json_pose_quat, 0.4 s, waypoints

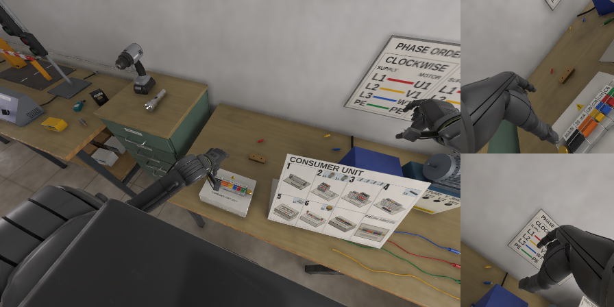R 584 -274 1192, 46 0 -89, 89 0 46, 42, tips 13 2 104, 13 77 105, 5 37 63, -8 34 56, -18 33 50. L 417 184 951, 21 2 -98, -96 20 -21, 54, tips 12 6 104, 12 -85 105, 6 -36 62, -8 -34 56, -18 -33 50. Base. Head 22 55. Camera 120 26 1507, 53 21 -82, 37 -93 0
{"right": {"position": [0.584, -0.274, 1.192], "rotation": [0.168, 0.686, 0.687, 0.171], "gripper": 0.042, "thumb": [0.013, 0.002, 0.104], "index": [0.013, 0.077, 0.105], "middle": [0.005, 0.037, 0.063], "ring": [-0.008, 0.034, 0.056], "little": [-0.018, 0.033, 0.050]}, "left": {"position": [0.417, 0.184, 0.951], "rotation": [0.091, -0.631, 0.768, -0.059], "gripper": 0.054, "thumb": [0.012, 0.006, 0.104], "index": [0.012, -0.085, 0.105], "middle": [0.006, -0.036, 0.062], "ring": [-0.008, -0.034, 0.056], "little": [-0.018, -0.033, 0.050]}, "base": [0.000, 0.000, 0.000], "head": [0.383, 0.960]}

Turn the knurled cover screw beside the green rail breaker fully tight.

{"right": {"thumb": [0.013, 0.003, 0.105], "little": [-0.018, 0.033, 0.051]}, "left": {"position": [0.434, 0.287, 0.994], "rotation": [0.151, -0.658, 0.733, -0.076], "thumb": [0.013, 0.006, 0.105], "ring": [-0.008, -0.034, 0.055], "little": [-0.017, -0.033, 0.049]}}
